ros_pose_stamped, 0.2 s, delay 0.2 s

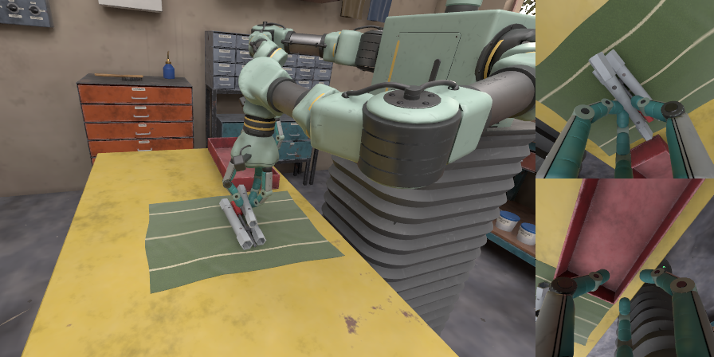R 356 -239 97, 0 0 -100, -100 0 0, 49, tips 0 -33 147, 28 17 146, -28 16 147. L 476 8 69, 6 0 -100, 99 -13 6, 9, tips 0 18 146, 6 -7 143, -6 -7 142. Base. Camera 654 512 373, -36 -83 -42, -93 36 8
right_pose: {position: {x: 0.3562, y: -0.2395, z: 0.0972}, orientation: {x: -0.707, y: 0.707, z: 0.001, w: 0.001}}
right_gripper: {position: 0.0494}
right_thumb: {thumb_x: 0.0000, thumb_y: -0.0330, thumb_z: 0.1466}
right_index: {index_x: 0.0282, index_y: 0.0165, index_z: 0.1464}
right_middle: {middle_x: -0.0281, middle_y: 0.0162, middle_z: 0.1469}
left_pose: {position: {x: 0.4765, y: 0.0080, z: 0.0686}, orientation: {x: 0.752, y: 0.659, z: 0.024, w: 0.022}}
left_gripper: {position: 0.0086}
left_thumb: {thumb_x: 0.0000, thumb_y: 0.0185, thumb_z: 0.1463}
left_index: {index_x: 0.0060, index_y: -0.0071, index_z: 0.1430}
left_middle: {middle_x: -0.0060, middle_y: -0.0070, middle_z: 0.1424}
base: {forward: 0.0000, left: 0.0000, turn_left: 0.000}

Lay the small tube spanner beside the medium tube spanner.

right_pose: {position: {x: 0.3562, y: -0.2394, z: 0.0973}, orientation: {x: -0.707, y: 0.707, z: 0.001, w: 0.001}}
right_gripper: {position: 0.0497}
right_thumb: {thumb_x: 0.0000, thumb_y: -0.0331, thumb_z: 0.1465}
right_index: {index_x: 0.0285, index_y: 0.0166, index_z: 0.1465}
right_middle: {middle_x: -0.0277, middle_y: 0.0159, middle_z: 0.1462}
left_pose: {position: {x: 0.4747, y: -0.0046, z: 0.0388}, orientation: {x: 0.707, y: 0.706, z: 0.027, w: 0.026}}
left_gripper: {position: 0.0000}
left_thumb: {thumb_x: 0.0000, thumb_y: 0.0028, thumb_z: 0.1384}
left_index: {index_x: -0.0038, index_y: 0.0026, index_z: 0.1353}
left_middle: {middle_x: 0.0040, middle_y: 0.0018, middle_z: 0.1347}
base: {forward: 0.0000, left: -0.0001, turn_left: 0.000}
